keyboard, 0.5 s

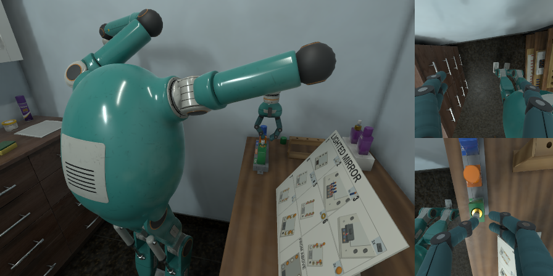R 238 407 824, 0 100 -1, 96 -1 -28, 17, tips 0 -18 146, 12 16 146, -12 16 146. L -450 240 1116, 0 100 0, 90 0 -43, 126, tips 0 75 145, 12 -74 147, -12 -74 147. Base. Camera 559, -1 45 90, 100 3 0

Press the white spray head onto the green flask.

R> d3 f12 s1
